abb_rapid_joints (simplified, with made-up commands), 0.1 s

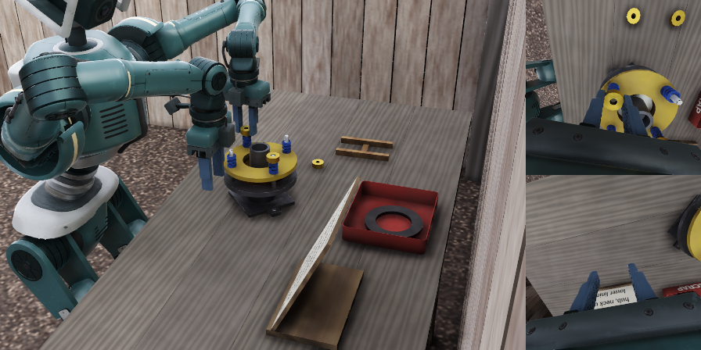R joints 136 32 -121 116 -56 74 -112, 370 -117 212, 0 0 -100, 0 100 0, 46. L joints 111 57 -99 133 -76 88 155, 320 192 159, 0 0 -100, 99 -17 0, 27. Torso joints 381. Base. Camera 861 -1167 898, -30 81 -51, 94 33 -3
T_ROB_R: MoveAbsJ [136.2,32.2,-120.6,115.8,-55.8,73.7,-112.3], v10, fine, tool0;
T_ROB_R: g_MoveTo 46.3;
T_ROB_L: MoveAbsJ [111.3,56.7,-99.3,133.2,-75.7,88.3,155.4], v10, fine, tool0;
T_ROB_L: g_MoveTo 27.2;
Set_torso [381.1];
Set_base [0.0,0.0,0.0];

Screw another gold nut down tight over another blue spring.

T_ROB_L: MoveAbsJ [109.6,56.8,-97.5,133.1,-76.0,89.3,129.5], v80, fine, tool0;
T_ROB_L: g_MoveTo 21.3;
